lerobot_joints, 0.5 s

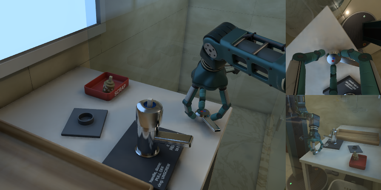R joints 8 -12 103 -26 -60 -137, 353 -82 23, -1 0 -100, -72 70 0, 49, tips 0 -34 151, 28 16 151, -28 16 151. Torso joints 813. Base. Camera -2 442 434, 66 -55 -51, -63 -78 4
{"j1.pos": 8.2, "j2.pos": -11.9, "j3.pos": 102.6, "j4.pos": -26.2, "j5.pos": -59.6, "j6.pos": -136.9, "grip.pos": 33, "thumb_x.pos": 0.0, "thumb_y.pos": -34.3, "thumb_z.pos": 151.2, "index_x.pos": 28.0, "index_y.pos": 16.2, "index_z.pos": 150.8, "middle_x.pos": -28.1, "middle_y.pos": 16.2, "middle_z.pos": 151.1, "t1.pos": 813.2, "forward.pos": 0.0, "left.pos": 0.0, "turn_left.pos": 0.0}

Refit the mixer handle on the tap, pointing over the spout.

{"j1.pos": 8.1, "j2.pos": -11.9, "j3.pos": 101.2, "j4.pos": -26.8, "j5.pos": -58.2, "j6.pos": -136.0, "grip.pos": 40, "thumb_x.pos": 0.0, "thumb_y.pos": -36.5, "thumb_z.pos": 152.4, "index_x.pos": 31.3, "index_y.pos": 17.9, "index_z.pos": 152.6, "middle_x.pos": -31.1, "middle_y.pos": 18.3, "middle_z.pos": 152.6, "t1.pos": 813.2, "forward.pos": 0.0, "left.pos": 0.0, "turn_left.pos": 0.0}
